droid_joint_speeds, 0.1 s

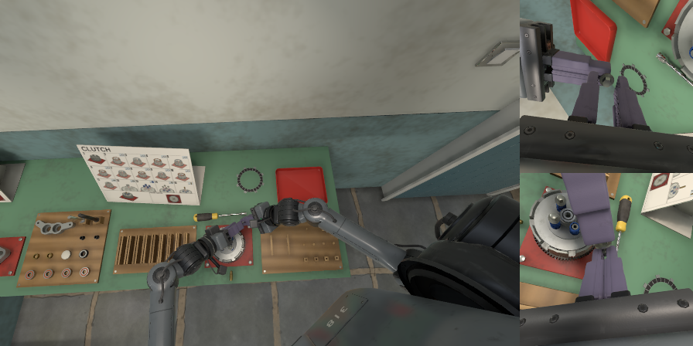R joints -21 11 -11 97 -34 -29 142, 351 -89 937, 45 53 -72, 89 -23 38, 4. L joints 5 12 -30 75 -57 -16 55, 352 -52 955, 3 -82 -58, 45 53 -72, 22. Torso joints 695. Base. Head -39 69. Camera 203 -36 1803, 28 -23 -93, -64 -77 0

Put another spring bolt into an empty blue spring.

[0.00, 0.00, 0.00, 0.00, 0.00, 0.00, 0.00, 1.00, 0.02, -0.05, -0.02, -0.08, 0.03, 0.02, -0.05, 0.77, 0.000, 0.000, 0.000, 0.00, 0.00, 0.00]
